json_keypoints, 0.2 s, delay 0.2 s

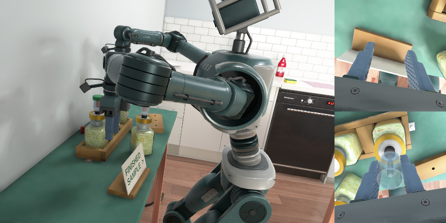R 470 -189 212, -1 0 -100, -1 -100 0, 31. L 374 198 153, 0 0 -100, -1 -100 0, 47. Base. Camera 145 936 485, 9 -95 -31, -98 -13 11
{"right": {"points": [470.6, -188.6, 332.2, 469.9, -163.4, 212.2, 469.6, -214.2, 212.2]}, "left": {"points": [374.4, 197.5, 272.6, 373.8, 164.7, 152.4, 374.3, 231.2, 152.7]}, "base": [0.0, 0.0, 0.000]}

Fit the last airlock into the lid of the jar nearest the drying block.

{"right": {"points": [471.0, -188.2, 305.6, 470.6, -167.9, 185.5, 470.4, -208.9, 185.6]}, "left": {"points": [374.4, 197.6, 272.5, 373.8, 164.7, 152.4, 374.3, 231.3, 152.6]}, "base": [-0.2, -0.2, 0.000]}
